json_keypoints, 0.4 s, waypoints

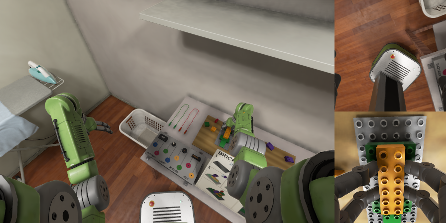R 518 -452 53, 1 -2 -100, -57 -82 1, 24, tips 19 -19 145, 18 22 146, -18 21 145, -18 -19 145. L 406 341 283, 0 -1 -100, 54 -84 1, 126, tips 18 74 147, 18 -74 147, -18 -74 147, -18 74 147. Base. Camera 97 2 902, 59 -3 -81, -5 -100 0
{"right": {"points": [516.1, -449.6, 173.0, 530.3, -433.4, 52.9, 504.9, -469.8, 53.2], "thumb": [18.7, -18.8, 145.0], "index": [18.4, 21.6, 145.5], "middle": [-18.4, 21.4, 145.2], "ring": [-18.4, -18.9, 144.8]}, "left": {"points": [405.5, 341.6, 403.0, 445.2, 279.3, 283.6, 366.8, 402.6, 282.5], "thumb": [18.4, 74.0, 146.6], "index": [18.4, -74.1, 146.5], "middle": [-18.4, -74.1, 146.5], "ring": [-18.4, 74.1, 146.5]}, "base": [0.0, 0.0, 0.000]}

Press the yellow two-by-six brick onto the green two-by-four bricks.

{"right": {"points": [515.3, -451.2, 171.5, 523.9, -438.2, 51.5, 506.6, -463.6, 51.5], "thumb": [18.7, -10.8, 142.9], "index": [18.4, 8.7, 142.4], "middle": [-18.4, 8.5, 142.1], "ring": [-18.4, -6.8, 141.7]}, "left": {"points": [410.0, 338.2, 402.7, 449.1, 276.2, 282.9, 370.8, 399.5, 282.5]}, "base": [0.1, 0.1, 0.000]}
